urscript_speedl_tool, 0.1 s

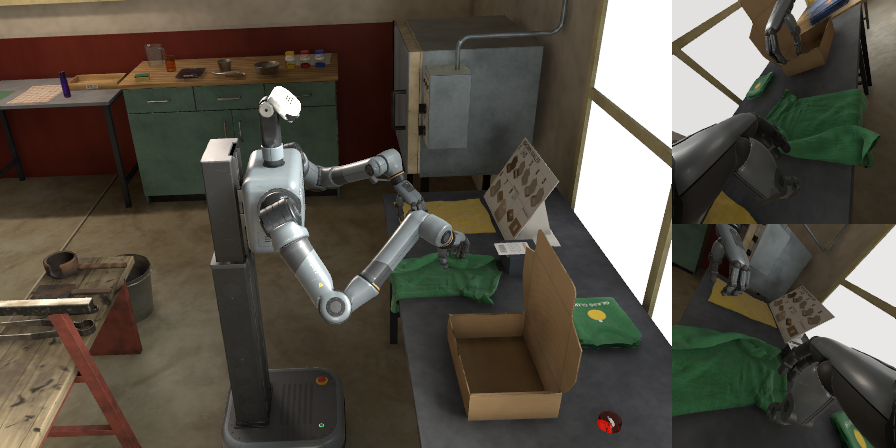R 310 1039 1631, 11 98 15, 56 -18 81, 42, tips 17 17 123, 26 76 124, 6 76 124, -15 76 121. L 214 1065 1938, 0 100 0, -71 0 70, 37, tips 17 -20 124, 26 -73 125, 6 -73 124, -15 -73 121. Base. Camera 1210, -2 48 87, 100 4 0

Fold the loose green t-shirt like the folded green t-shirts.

speedl(in_tool([-0.052, 0.016, 0.065, 0.00, 0.02, -0.19]), a=5) # right
rq_move(140) # right
set_thumb([0.001, -0.011, 0.000]) # right
set_index([0.000, 0.000, 0.000]) # right
set_middle([0.000, 0.000, 0.000]) # right
set_ring([0.002, 0.010, 0.000]) # right
speedl(in_tool([0.000, 0.000, 0.000, 0.00, 0.00, 0.00]), a=5) # left
rq_move(156) # left
set_thumb([0.000, 0.000, 0.000]) # left
set_index([0.000, 0.000, 0.000]) # left
set_middle([0.000, 0.000, 0.000]) # left
set_ring([0.000, 0.000, 0.000]) # left
set_base([0.000, 0.000, 0.00])
